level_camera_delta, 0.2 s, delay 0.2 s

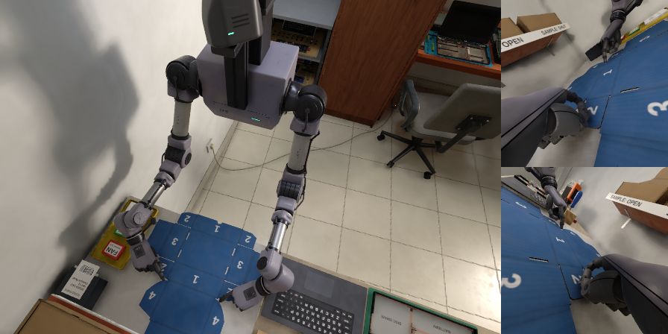R -356 1108 246, 13 96 -24, 47 -27 -84, 0, tips 32 78 94, 26 109 121, 5 40 64, -11 37 59, -27 36 55. L -34 1109 137, -25 96 -10, 89 27 36, 0, tips 33 -78 94, 26 -108 122, 5 -40 64, -11 -37 59, -27 -36 55. Base. Camera 1921, 1 84 54, 100 -1 0

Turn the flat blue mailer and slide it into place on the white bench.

R505504502502498501500t500500500i500500501m500499500r500500501l500500501 L504505503501500498500t500500500i500497499m500500500r500500500l500500501 B500500500
